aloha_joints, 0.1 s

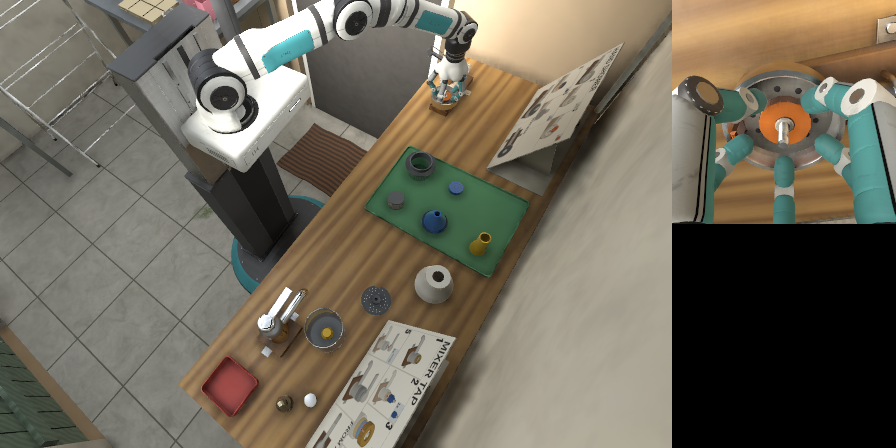R joints -57 75 47 0 59 37, 450 604 72, 0 0 -100, 94 34 0, 54, tips 0 -35 146, 33 -11 146, 21 28 146, -20 28 146, -33 -11 146. Torso joints 833. Base. Camera 721 -396 1066, -30 33 -90, 84 54 -8
[-0.996, 1.308, 0.812, -0.002, 1.021, 0.650, 0.34, 0.000, -0.035, 0.146, 0.033, -0.011, 0.146, 0.021, 0.028, 0.146, -0.020, 0.028, 0.146, -0.033, -0.011, 0.146, 0.833, 0.000, 0.000, 0.000]

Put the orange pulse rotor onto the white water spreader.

[-0.993, 1.251, 0.864, -0.001, 1.026, 0.646, 0.38, 0.000, -0.038, 0.146, 0.037, -0.012, 0.146, 0.022, 0.031, 0.146, -0.022, 0.031, 0.147, -0.039, -0.013, 0.146, 0.833, 0.000, 0.000, 0.000]
